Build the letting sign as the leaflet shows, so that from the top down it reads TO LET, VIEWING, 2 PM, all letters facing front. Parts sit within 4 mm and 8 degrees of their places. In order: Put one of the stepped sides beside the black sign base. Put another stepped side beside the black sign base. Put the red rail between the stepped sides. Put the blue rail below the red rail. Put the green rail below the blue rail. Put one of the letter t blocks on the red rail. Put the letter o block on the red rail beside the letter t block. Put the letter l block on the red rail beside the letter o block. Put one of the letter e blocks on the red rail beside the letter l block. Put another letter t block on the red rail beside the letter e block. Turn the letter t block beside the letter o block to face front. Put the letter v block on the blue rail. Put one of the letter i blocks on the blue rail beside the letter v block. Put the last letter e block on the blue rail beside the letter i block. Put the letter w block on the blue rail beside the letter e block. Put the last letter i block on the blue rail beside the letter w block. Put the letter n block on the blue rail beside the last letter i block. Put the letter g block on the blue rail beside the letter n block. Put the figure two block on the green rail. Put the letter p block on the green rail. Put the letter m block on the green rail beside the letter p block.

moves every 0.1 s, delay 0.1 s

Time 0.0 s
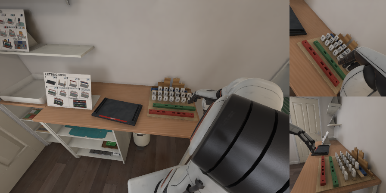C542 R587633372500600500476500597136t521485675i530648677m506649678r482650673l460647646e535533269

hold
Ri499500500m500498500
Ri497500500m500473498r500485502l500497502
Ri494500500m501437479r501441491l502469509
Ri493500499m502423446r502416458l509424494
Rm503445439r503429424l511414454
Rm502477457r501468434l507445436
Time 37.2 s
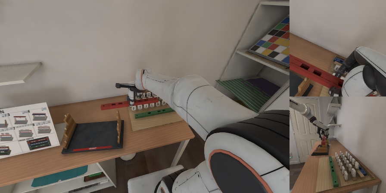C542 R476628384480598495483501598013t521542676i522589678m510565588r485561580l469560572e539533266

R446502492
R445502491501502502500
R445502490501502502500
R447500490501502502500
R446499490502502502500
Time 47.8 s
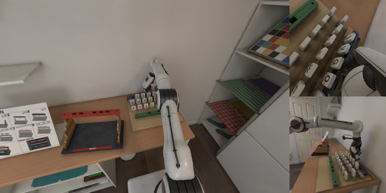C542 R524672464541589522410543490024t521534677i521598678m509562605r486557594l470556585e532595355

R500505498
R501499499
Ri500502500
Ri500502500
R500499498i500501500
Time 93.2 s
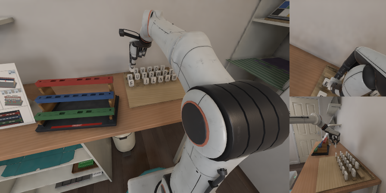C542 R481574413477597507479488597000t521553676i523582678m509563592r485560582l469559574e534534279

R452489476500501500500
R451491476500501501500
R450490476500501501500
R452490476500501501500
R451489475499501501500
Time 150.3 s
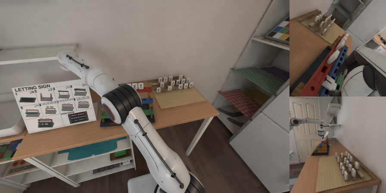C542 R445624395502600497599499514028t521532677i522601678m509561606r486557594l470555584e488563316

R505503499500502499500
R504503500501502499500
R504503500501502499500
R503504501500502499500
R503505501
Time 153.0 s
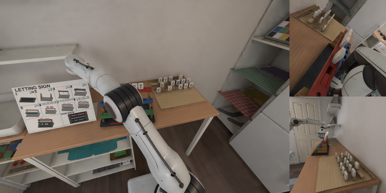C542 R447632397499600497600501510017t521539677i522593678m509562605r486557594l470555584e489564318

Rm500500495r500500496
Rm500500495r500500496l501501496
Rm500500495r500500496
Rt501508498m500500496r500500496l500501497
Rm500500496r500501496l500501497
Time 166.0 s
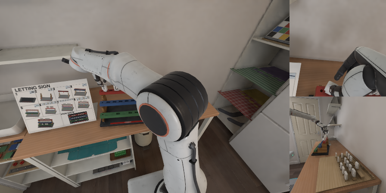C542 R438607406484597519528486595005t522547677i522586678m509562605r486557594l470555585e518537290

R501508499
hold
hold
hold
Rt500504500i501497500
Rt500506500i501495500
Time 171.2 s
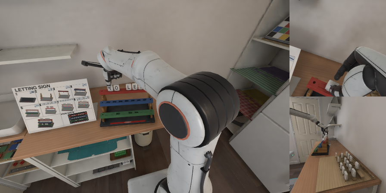C542 R449605409479597508494491599007t521546677i522586678m510562594r486558584l469557576e527535286

R536486524r500499507l501498505
R542497529501498499500m499500503r500500506l501498504
R544504531501498498500m499500503r500501505l501500502
R544506530502499498500m500500503r500500503l501500502
R544508530502499498500m500500503r500500502l500501502
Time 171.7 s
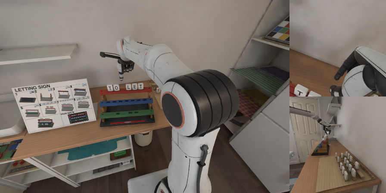C542 R470603425482598508490490599006t522547676i522586678m509562600r486557592l470555582e528536292

R543510530502499498500m500500503
R544512531502499497500m500500503l500501502
R543513530502499497500m500500503
R542515529502499497500
R541516528503498498500
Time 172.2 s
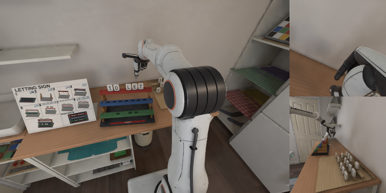C542 R493610442486599509487489598005t522547676i522586678m509561605r486557593l470556585e531539303

R542517528503498498500
R542516528502499497500
R542516529502499497500
R542517529503499498500
R542516529503499498500
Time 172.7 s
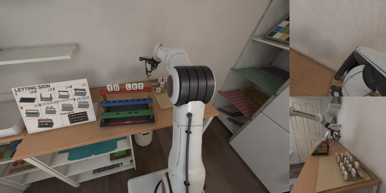C542 R516620458490599512482487597005t522547676i522586678m509561605r486557593l470556585e535546317

R541515529503499498500
R542514530503498497500
R542515530
R541514529502499498500
R541514529503499498500
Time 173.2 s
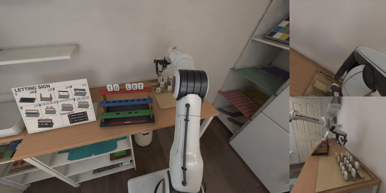C542 R538629475494599514478485596005t522547676i522586678m509561605r486557593l470556585e543559333

R539515528503499498500
R536517525
R526519519502500499500
R516517512
R506509504502500500500
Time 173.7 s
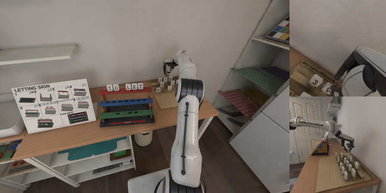C542 R555638487495599516476484596005t522547676i522586678m509561605r486557593l470556585e551575344

hold
hold
hold
hold
hold
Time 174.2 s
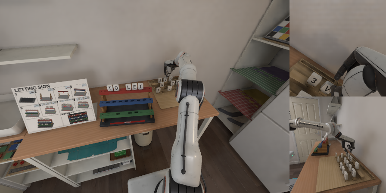C542 R555639487495598517476482596005t522547676i522586678m509561605r486557593l470556585e551575344

R499499499
R498499499
R498499499
hold
hold
R500510499500499499500t499502500i500497500
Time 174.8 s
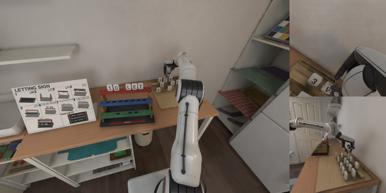C542 R555639487495598517476482596005t522547676i522586678m509561605r486557593l470556585e551575344

R500521500t500504500i501495500
R500522500
R500511499t500504500i501495500
Rt500501500i500495500
R500501499t500501499i500497499
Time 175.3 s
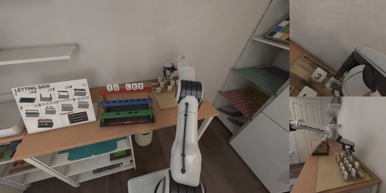C542 R555647487496598517475483595000t521550677i523581679m509561605r486557593l470556585e551577345

Rt501505498i501495497m500500496r500501497l500500497
R500500499t501506498i501496498r500500496l501500496
Rt501507499i501495499m500500495r500500496l501501496
Rt500506499m500500495r500500496l501501496
Rr500500496l501501497
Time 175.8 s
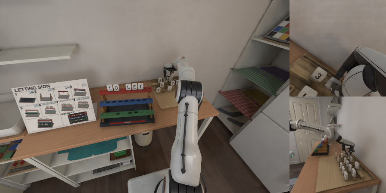C542 R555647488496598517475483595000t522551676i523581678m509562599r486557589l470557580e551577346

R500497499m500500496r500501496l500501497
R499489499m500500496r499501496l500501497
R499478498501500499500
R497464497501500497500m500501496r499501497l500501497
R495455495501501495500
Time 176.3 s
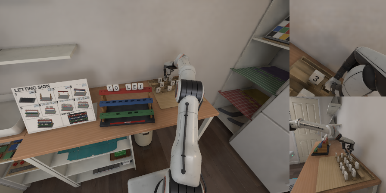C542 R555641487497598518475482595000t521551676i523580678m509562594r486558584l469558576e551576345

R490451492501502494500
R485450488502502493500r500502499
R477454482501502493500
R472460476501502494500
R465469471501502494500
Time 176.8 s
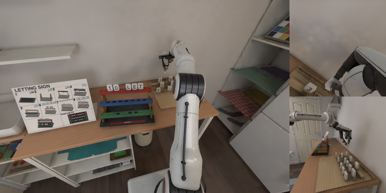C542 R546614480509597521477482596000t521551676i523580678m509563592r486560581l469559574e542559333

R462478468500502494500
R459486466500502494500
R458490465500502495500
R458492465500502496500
R458491465500502496500
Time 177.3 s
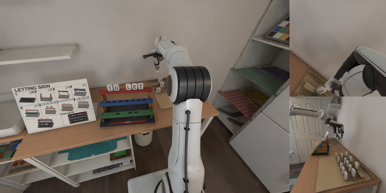C542 R525606462519595523480481596000t521551676i523580678m509563592r486560581l469559574e533544314

R459490465499501497500
R458489464499501498500
R460489466498502498500
R460488466
R460487465499501500500
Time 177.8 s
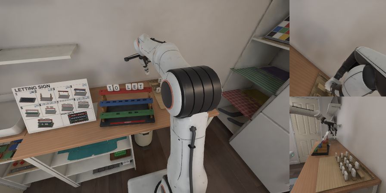C542 R503600444524594522482482597000t521551676i523580678m509563592r486560581l469559574e528538299

R461487466499501500500
R460488465498501501500
R460489465498501502500
R461491465498501502500
R460492465498501503500
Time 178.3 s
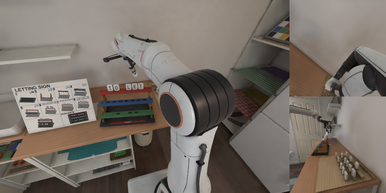C542 R482594426522595522484481597000t521551676i523580678m509563592r486560581l469559574e527536289

R460495465498501504500t502505499
R460497464498501504500
R461499465498500505500
R461501465498500506500
R462508465497500506500
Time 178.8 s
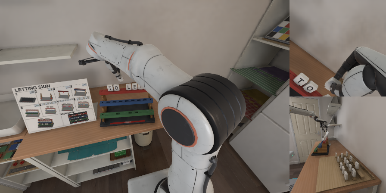C542 R462593409516597521487481597000t522551677i523580678m509563592r486560581l469559574e527535284

R464516467498500506500
R469528472498500507500
R476538477498499507500
R485544485498499507500
R492546489498500507500
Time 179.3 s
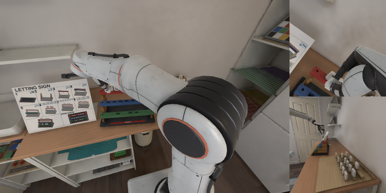C542 R445606394505598519488482598000t522551677i523580678m509563592r486560581l469559574e526534281

R497539494498500506500
R500527498499499504500
R502514499
R502504499500500501500
hold
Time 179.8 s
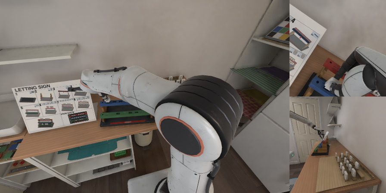C542 R443622392498598517489483598000t522551677i523580678m509563592r486560581l469559574e525535282

R501499500
hold
hold
R503499500
hold
R503499500
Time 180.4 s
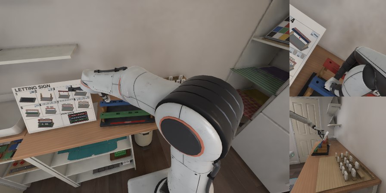C542 R443622392498598517490483598000t522551677i523580678m509563592r486560581l469559574e526535282

hold
R501499500t500506498
hold
R500500501498500500500
R499500503494499500500
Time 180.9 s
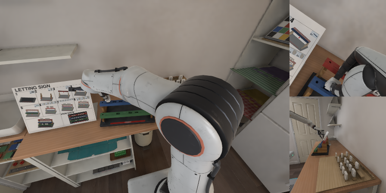C542 R443622393498599516489484598000t522551676i523580678m509563592r486560581l469559574e525535282

R499502504493498500500
R500503502
R501504500
R501504499
R501505500
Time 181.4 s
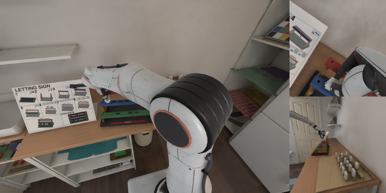C542 R443624394498599510488490599000t522551676i523580678m509563592r486560581l469559574e523535284

R501505500
R502504499
R502502499
hold
hold
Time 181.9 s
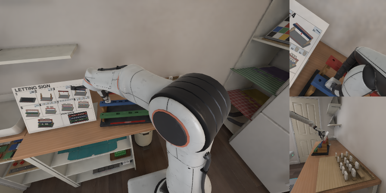C542 R443626394498599510488490599000t522551676i523580678m509563592r486560581l469559574e523535285

Rt500504499i500496499
R501498499t500501500i500499500
Rt500499500i500501500
Rt500499500i500501500
Rt500498500i500502500
R501497500t500498500i500503500
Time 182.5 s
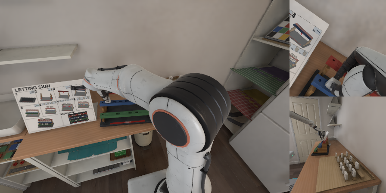C542 R443626394498599510488490599001t521549677i523581679m509563592r486560581l469559574e523535285

R501488499t501497500i500503500
R503476498t500499500i499504500m500500503r500499503l500498503
R507463500m500501506l501497504
R515456504m500500506r500498509l501497505
R527460512500499500500l501497504
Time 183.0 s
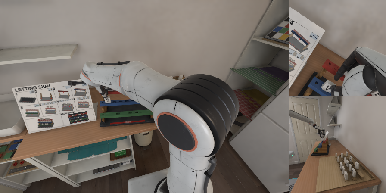C542 R444617394498599510488489599006t522547677i522586679m509563595r486559584l469557576e525535283

R538470519m499500503r500499506l501498504
R545480523500499500500m499500503r500500503l501500502
R548487525501499500500m500500503r500500503l501501502
R549492526501499500500m500500503l500501502
R550495528m500500503
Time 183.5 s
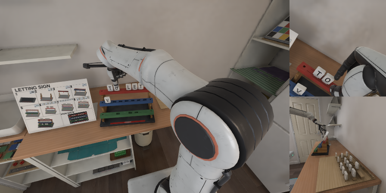C542 R463602404498599510486489598006t521547677i522587679m509563601r486557592l470554582e531534279

R549496527502499500500m500500503l500501502
R548497526
R549498526502499499500m500499502
R549500527
R549502526501500500500
